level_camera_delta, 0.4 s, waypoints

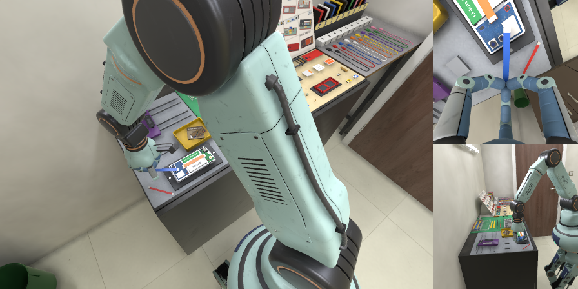R -205 595 315, 1 100 0, -45 0 -90, 3, tips 0 -10 133, 8 6 133, -7 4 132. Camera 643, 0 82 57, 100 0 0

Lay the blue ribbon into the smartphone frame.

R567500533499448497497t500503498i494497496m504498497
